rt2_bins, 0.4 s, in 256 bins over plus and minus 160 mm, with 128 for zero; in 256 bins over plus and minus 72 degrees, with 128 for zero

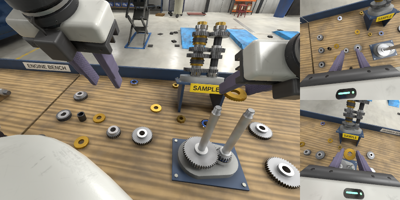R 474 77 257, 54 38 -75, 58 -81 0, 49. L 285 314 275, 40 21 -89, 46 -89 0, 47. Base. Head 40 40. Camera 135 55 453, 58 49 -65, 65 -76 0

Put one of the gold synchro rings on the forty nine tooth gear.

0 84 136 133 128 128 131 177 128 128 128 128 128 128 162 128 128 128 128 128
